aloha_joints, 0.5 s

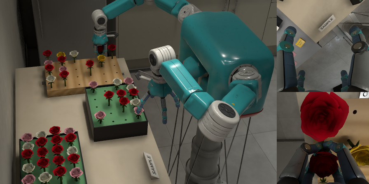R joints 44 86 -65 82 96 -65 -37, 406 -582 39, 1 1 -100, 74 67 1, 3, tips 0 -7 123, 9 0 124, 0 10 124, -7 0 124. L joints 86 68 -55 123 -69 101 -13, 349 227 305, 0 0 -100, 0 -100 0, 126, tips 0 73 123, 73 0 123, 0 -73 123, -73 0 123. Torso joints 511. Base. Camera 752 1315 1259, -23 -76 -61, -96 26 3
[1.505, 1.193, -0.957, 2.146, -1.208, 1.766, -0.233, 1.00, 0.000, 0.073, 0.123, 0.073, 0.000, 0.123, 0.000, -0.073, 0.123, -0.073, 0.000, 0.123, 0.760, 1.507, -1.140, 1.434, 1.668, -1.142, -0.649, 0.02, 0.000, -0.007, 0.123, 0.009, 0.000, 0.124, 0.000, 0.010, 0.124, -0.007, 0.000, 0.124, 0.511, 0.000, 0.000, 0.000]

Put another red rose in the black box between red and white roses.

[1.505, 1.194, -0.957, 2.146, -1.208, 1.766, -0.233, 1.00, 0.000, 0.073, 0.123, 0.073, 0.000, 0.123, 0.000, -0.073, 0.123, -0.073, 0.000, 0.123, 0.840, 1.618, -1.072, 1.540, 1.714, -1.288, -0.611, 0.00, 0.000, 0.002, 0.118, -0.006, 0.000, 0.115, 0.000, -0.006, 0.115, 0.009, 0.000, 0.115, 0.511, 0.000, 0.000, 0.000]
